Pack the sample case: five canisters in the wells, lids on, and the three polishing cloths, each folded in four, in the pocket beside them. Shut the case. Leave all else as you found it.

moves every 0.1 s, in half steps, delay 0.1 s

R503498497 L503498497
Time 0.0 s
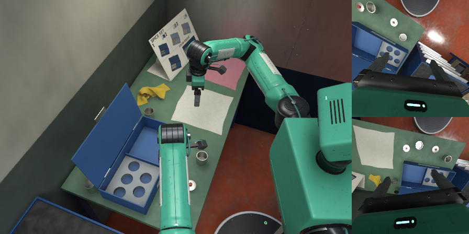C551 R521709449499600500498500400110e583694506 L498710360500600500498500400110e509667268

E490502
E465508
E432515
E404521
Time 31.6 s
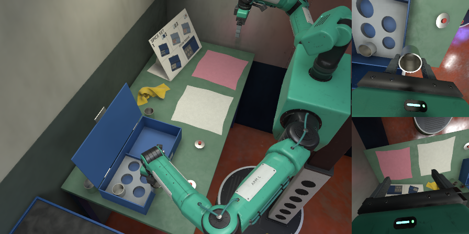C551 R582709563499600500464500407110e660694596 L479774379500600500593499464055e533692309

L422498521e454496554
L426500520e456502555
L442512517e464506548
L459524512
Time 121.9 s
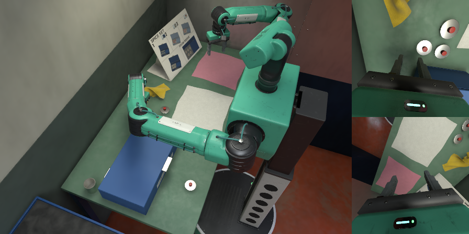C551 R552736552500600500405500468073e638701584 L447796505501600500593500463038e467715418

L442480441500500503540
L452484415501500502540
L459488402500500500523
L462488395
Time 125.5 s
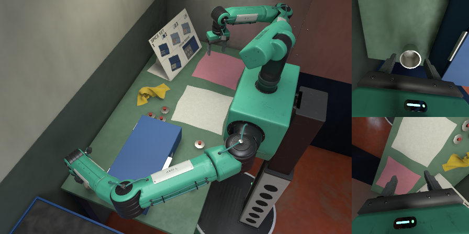C551 R552736551500600500405500468073e638701584 L397802392500600500593500463074e463711337

L502518499
hold
hold
L502498499
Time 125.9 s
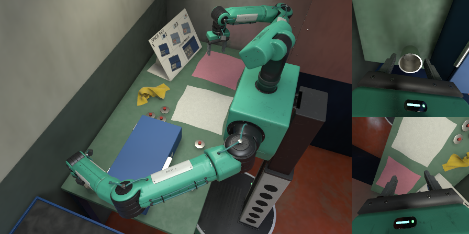C551 R552736551500600500405500468073e638701584 L397805392500600500593500463074e463714338

hold
L502498499500500500493
hold
L502498499500500500493
hold
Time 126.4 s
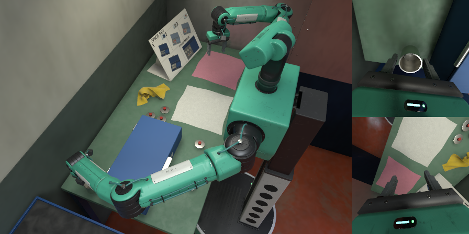C551 R552736551500600500405500468073e638701584 L397805392500600500593500463067e463714338

L504498499500500500493
hold
L502498499500500500493
hold
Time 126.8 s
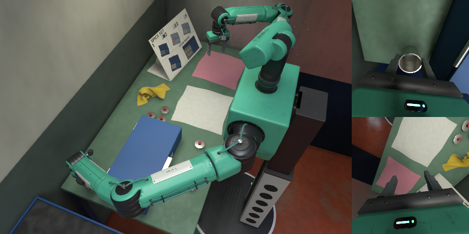C551 R552736551500600500405500468073e638701584 L397805392500600500593500463055e463714338

hold
hold
L502486499
L502472499
L502450499
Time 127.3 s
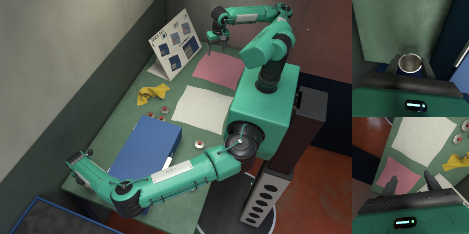C551 R552736551500600500405500468073e638701584 L397805392500600499593500463055e463713338

L502432499
L502418499
L503416497
L503418495
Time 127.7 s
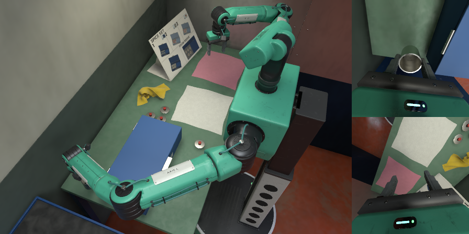C551 R552736551500600500405500468073e638701584 L397791392500600500593500463055e464707335

Re494502502 L508424488e509464482
L522442470
L535460451
L545476435
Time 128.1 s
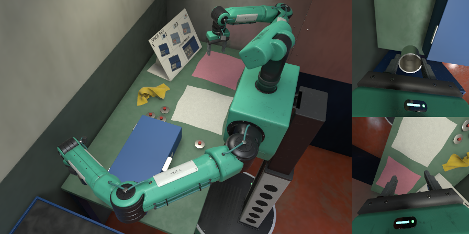C551 R552736551500600500405500468073e638701584 L400776389500600499593500463055e467700328

L552486425
L557490421
L557492424
L555492422
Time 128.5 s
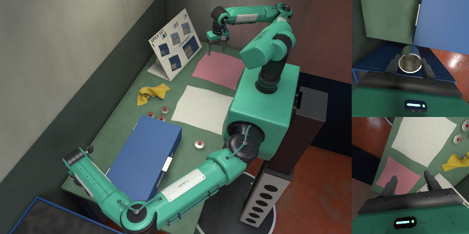C551 R552735551500600500405500468073e638701584 L410772374500600500593500463055e477699312

L555490422
L557490421
L557490421
L558490422
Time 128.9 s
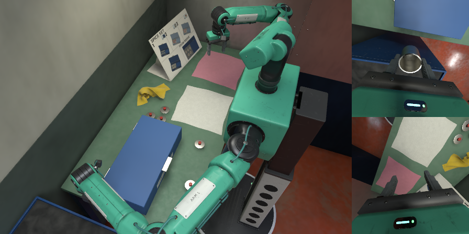C551 R552736551500600500405500468073e638701584 L422771357500600500593500463055e492700297

L557490424
L552492427
L548492435502500499500
L538494451
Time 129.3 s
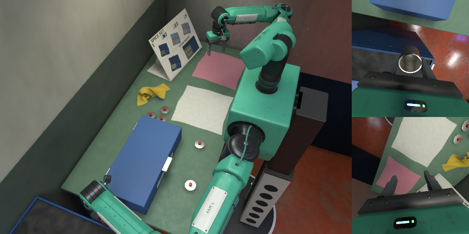C551 R552735551500600500405500468073e638701584 L434769340500600500593500463055e509702286

L525496470
L512496486
hold
hold
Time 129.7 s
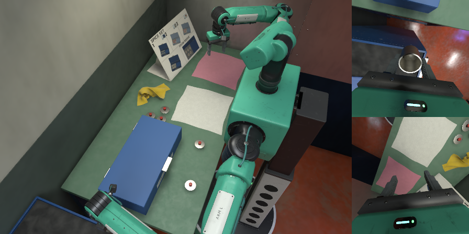C551 R552735551500600500405500468073e637701584 L439768333500600500593500463055e517704282

hold
hold
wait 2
L501498502
hold
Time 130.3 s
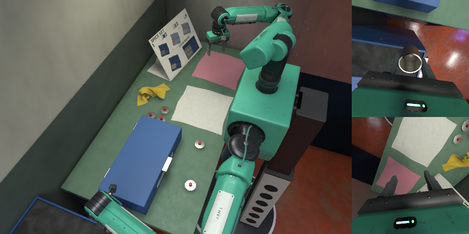C551 R552735551500600500405500468073e637701584 L439768333500600500593500463055e517704282

hold
hold
R494504492501502502493
R481510482501506502500
R464516468501512504493 L503498500
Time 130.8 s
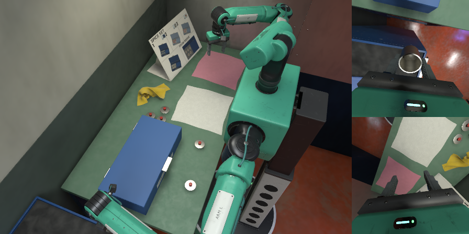C551 R551736551500600500405500469065e637701584 L439768333500600500593500463055e517704282

R451522455501516507500
R442528447501518507500
R439530444501518507500
R439530444502518509500e403516514
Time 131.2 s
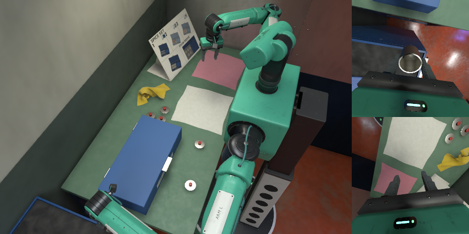C551 R541741542496600501402496479058e622703589 L439768333500600500593500463055e517704282

R439528446502518509500e404514508
R439526446502518509500
R438528445502520509500
R438530445502520509500
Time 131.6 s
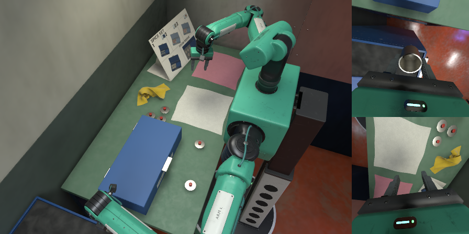C551 R527747529491600503401491493058e600707590 L439768333500600500593500463055e517703282

R439528444500518510500
R445526441500516510500
R453526438502516509500
R462522430500514510500e410520468
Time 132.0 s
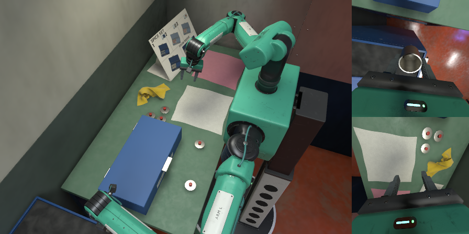C551 R513754516485599506401485507058e578713587 L439768333500600500593500463055e517703282

R470520424500510510500e411518463
R474518420500510510500e410522455
R476518419500510510500e411522451
R478518418502508512500
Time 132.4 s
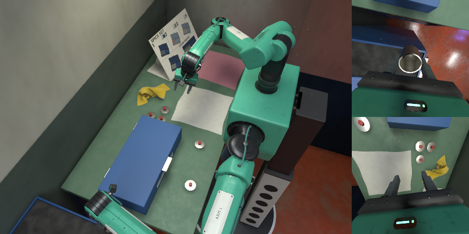C551 R506758502480598508403479515058e557718579 L439768333500600500593500463055e517703282

R479518419502508512500
R479518419499510511500
R479518417499510511500e423504433
R478518418500510510500e422486429
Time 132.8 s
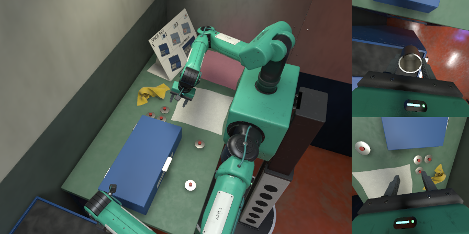C551 R500763482472596510407471523058e539723565 L439768333500600500593500463055e517704282

R478516418500508510500e430496426
R478518418500508510500e433492420
R480518421500510510500e438482419
R484516426500508510500e448492419
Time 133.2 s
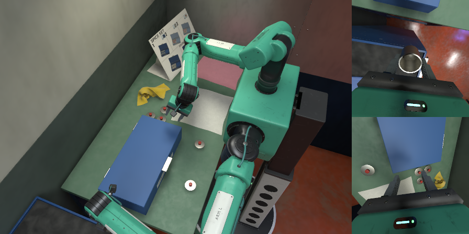C551 R495767465467594513411465529058e523721549 L439768333500600500593500463055e517704282

R491516428500504510500
R496518431502502509500e463504425
R501518435501500507500e464482424
R502518439501500507500e470484431
